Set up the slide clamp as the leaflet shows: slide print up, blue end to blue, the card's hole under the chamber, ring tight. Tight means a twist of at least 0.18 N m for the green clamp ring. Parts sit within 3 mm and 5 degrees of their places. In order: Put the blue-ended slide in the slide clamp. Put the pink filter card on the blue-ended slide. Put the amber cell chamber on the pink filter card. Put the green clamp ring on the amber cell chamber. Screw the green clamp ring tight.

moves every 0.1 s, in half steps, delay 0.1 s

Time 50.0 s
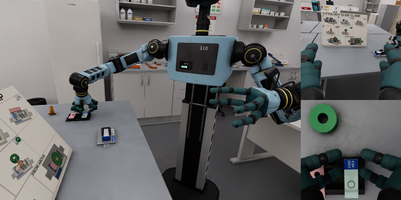C519 R411592472493591540598500518022t519482609i519520609m481520609r481480610e450530517 L551533353401511492491493599112t519566631i519434631m481434631r481566631e644561415

Rt500502499i500496498m500496498r500504498
Rt500501500i500499500m500499500r500501499
Rt500504499i500495498m500495498r500505498
R501498502t500504499i500495498m500495498r500505498
hold
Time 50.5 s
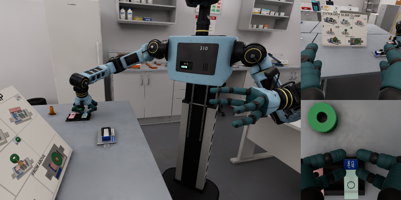C519 R411593472492591540598500518012t519486608i519514608m481516608r481484608e450530517 L551533353401511492491493599112t519566631i519434631m481434631r481566631e644561415

hold
R501496502
R501494502
R501492502
R501488502
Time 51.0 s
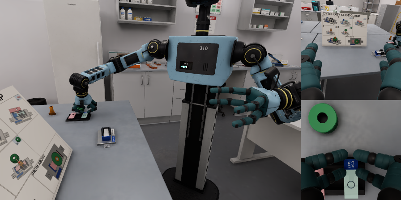C519 R411592472492591540598500518007t519488607i519511606m481516609r481484609e450530517 L551533353401511492491493599112t519566631i519434631m481434631r481566631e644561415

R503484500
R503470500
R503458500
R501448502
R503446503
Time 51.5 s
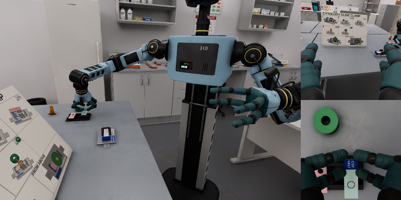C519 R411588472492591540598500518007t519488607i519511606m481515609r481484609e449528518 L551533353401511492491493599112t519566631i519434631m481434631r481566631e644561415

R503460503
R503476503
hold
hold
hold
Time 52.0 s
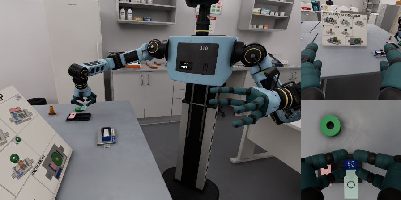C519 R411581472492591540598500518007t519488607i519511606m481515609r481484609e449525519 L551533353401511492491493599112t519566631i519434631m481434631r481566631e644561415

R506490498502484499500
R509482492503468500500
R516476485503454500500
R519476479501450502500
R523480474500448500500
R526482471500448500500
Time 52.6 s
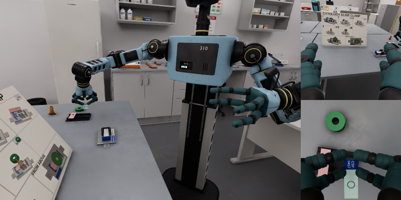C519 R412579470484591539593500537007t519488607i519511606m481515609r481484609e448522520 L551533353401511492491493599112t519566631i519434631m481434631r481566631e644561415

R528484467502448499500
R529486466503448500500
R530488463503448500500
R531490462501448502500
R533490461500448500500
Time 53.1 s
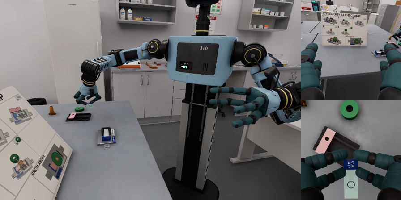C519 R417576463471590532573499568007t519488607i519511606m481515609r481484609e448520521 L551533353401511492491493599112t519566631i519434631m481434631r481566631e644561415

R533490461500448500500
R533492461500448500500
R531492459500448500500
R533494458500448500500
R535494457500448500500
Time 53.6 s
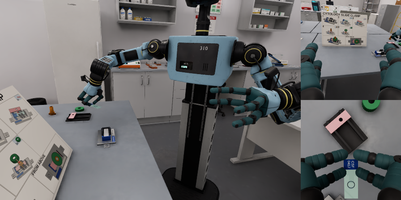C519 R422574455462590520545499589007t519488607i519511606m481515609r481484609e448520520 L551533353401511492491493599112t519566631i519434631m481434631r481566631e644561415

R535494457501448502500
R535496457500448503500
R535496457500448503500
R533496458498448501500
R533498458500448500500
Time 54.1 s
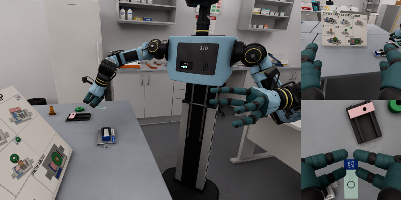C519 R428573446456590506511499599007t519488607i519511606m481515609r481484609e448522519 L551533353401511492491493599112t519566631i519434631m481434631r481566631e644561415

R533498458500448500500
R533498455500448500500
R535498457498448501500
R535498457498448501500
R535500457498448501500
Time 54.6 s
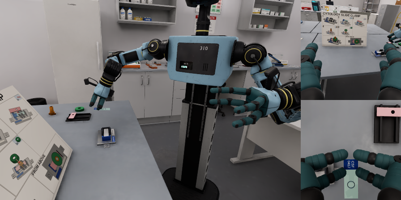C519 R435573436456589490475498597007t519488607i519511606m481515609r481484609e448524517 L551533353401511492491493599112t519566631i519434631m481434631r481566631e644561415

R532500456498448501500
R532502456498448501500
R532500456498448501500
R532500456498448501500
R532502456498448501500
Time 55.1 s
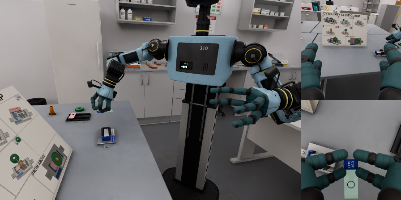C519 R440573428461589477446498584007t519488607i519511606m481515609r481484609e448525516 L551533353401511492491493599112t519566631i519434631m481434631r481566631e644561415

R531504459498448501500
R531504459498448501500
R530504461498448501500
R529504459498448501500
R529504459498446501500
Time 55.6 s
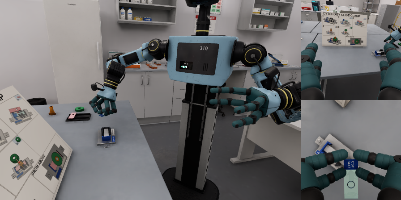C519 R447574418472589463418498557007t519488607i519511606m481515609r481484609e448527513 L551533353401511492491493599112t519566631i519434631m481434631r481566631e644561415

R527506460497446500500
R527506463497448500500
R525508464497448500500
R526508466497448500500
R522510467498448501500
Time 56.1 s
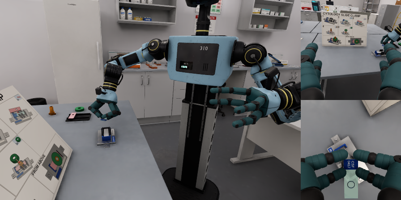C519 R452576410487588455403498524006t519488607i519511606m481515609r481484609e448530510 L551533353401511492491493599112t519566631i519434631m481434631r481566631e644561415

R522512470498448501500
R518514475497448500500
R516518479497450500500
R510528487497458500500
R507534492498470501500
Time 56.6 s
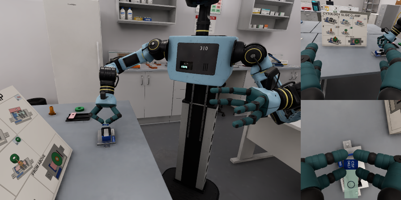C519 R456578403504588452401498489006t519488607i519511606m481515609r481484609e448532506 L551533353401511492491493599112t519566631i519434631m481434631r481566631e644561415

R503530497
R503516500500492500500
R501506502
hold
hold
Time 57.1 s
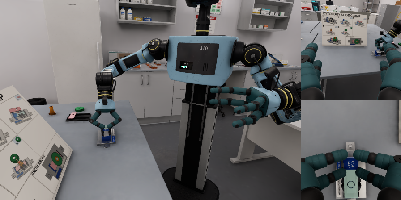C519 R457583402510587453403498475006t519488607i519511606m481515609r481484609e449533505 L551533353401511492491493599112t519566631i519434631m481434631r481566631e644561415

hold
R500500503500500497500
R498504504501500494500
R498512504
R498520504
R500522503
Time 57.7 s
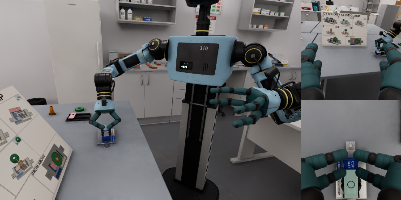C519 R457584402512587453403500475006t519488607i519511606m481515609r481484609e449534505 L551533353401511492491493599112t519566631i519434631m481434631r481566631e644561415

R501522504
R501516504
R501512507
R499508506
R499508506
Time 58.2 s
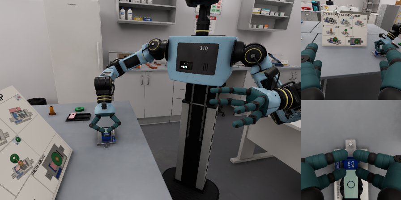C519 R457588403512587453403500475006t519488607i519511606m481515609r481484609e449535505 L551533353401511492491493599112t519566631i519434631m481434631r481566631e644561415

R500510503
R501512502
hold
hold
hold
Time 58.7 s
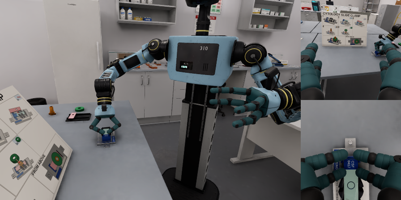C519 R457590403512587453403500475006t519488607i519511606m481515609r481484609e450535506 L551533353401511492491493599112t519566631i519434631m481434631r481566631e644561415

R501500502
hold
hold
Rt500499500i500501501m500497498r500503498
R501498502t500494501i500506502m500502499r500498499
Rt500488502i500512503m500508501r500492501
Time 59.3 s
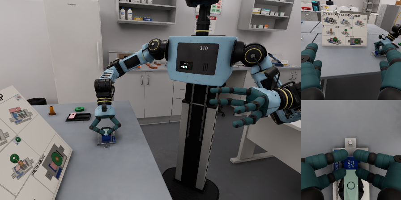C519 R457591403512587453403500475007t519488607i519511606m481515609r481484609e450535506 L551533353401511492491493599112t519566631i519434631m481434631r481566631e644561415

R500492503t500487502i500513503m500510501r500490501
R495468507i500510502r500492502
R484442515t500496501m500505501
R458430537501500502500
R430434556503502500500r500499500
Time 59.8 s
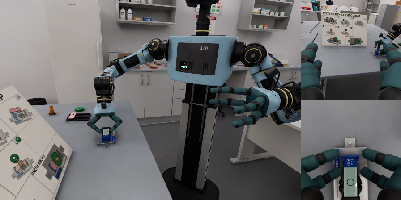C519 R456587404512587453403500475034t519475610i519524610m481525609r481475610e449533506 L551533353401511492491493599112t519566631i519434631m481434631r481566631e644561415

R408448574
R396462581504502502500
R393472587504502502500
R390480586504504502500
R389486589
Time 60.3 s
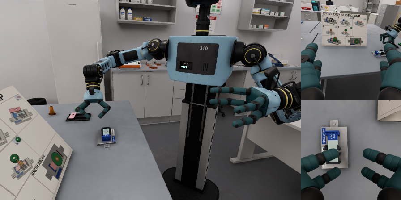C519 R439577417511588454403500477035t519474610i519525610m481526610r481474610e447520518 L551533353401511492491493599112t519566631i519434631m481434631r481566631e644561415

R388492588504504499500
R387498589
R388504588506502501500
R389512589504504502500
R394520585504504502500
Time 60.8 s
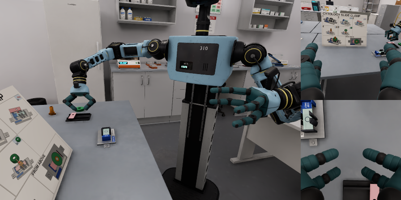C519 R417576435510589456402501479035t519474610i519525610m481526610r481474610e447508525 L551533353401511492491493599112t519566631i519434631m481434631r481566631e644561415

R410534573504504502500
R431542558
R459536535504502502500
hold
hold
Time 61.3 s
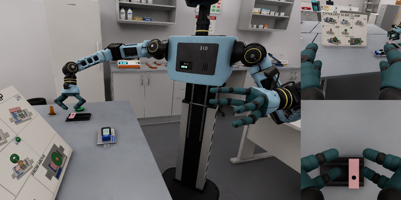C519 R400582449509590457402501480035t519474610i519525610m481526610r481474610e447511524 L551533353401512492491493599112t519566631i519434631m481434631r481566631e644561415

hold
hold
hold
R500516500
R500530500500502503500
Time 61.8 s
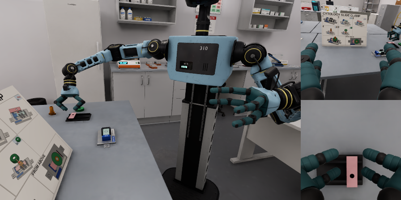C519 R399583450508591458402500481035t519474610i519525610m481526610r481474610e447511524 L551533353401511492491493599112t519566631i519434631m481434631r481566631e644561415

R500542500
R500542500
R500534500
R503528500t500505499i500495499m500495499r500505499
R501518502t500511499i500489499m500489499r500511499
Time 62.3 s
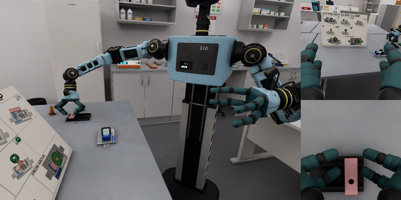C519 R399589449507591458402500482035t519474610i519525610m481526610r481474610e447515522 L551533353401511492491493599112t519566631i519434631m481434631r481566631e644561415

Ri500489499m500489499
R503504500t500501499i500498499m500498499r500502499
Rt500503498i500496498m500496498r500504498
Rt500501500i500499500m500499500r500501500
Rt500504499i500496499m500496499r500504499
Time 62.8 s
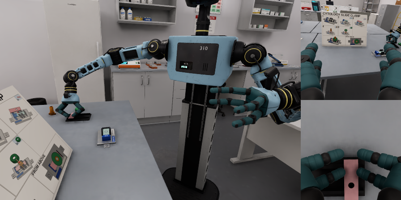C519 R399593449507591458402499482018t519482609i519517609m481517608r481483609e447517522 L551533353401511492491493599112t519566631i519434631m481434631r481566631e644561415

Rt500503499i500495498m500495498r500505498
Ri500496498
Rt500502499
R501496502
hold
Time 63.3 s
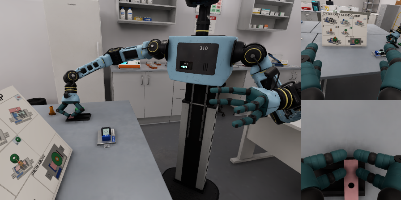C519 R399593449507591458402499482008t519487607i519511607m481516609r481485608e447517522 L551533353401511492491493599112t519566631i519434631m481434631r481566631e644561415

R501492502
R503488500
R504482502
R504470502
R501458502
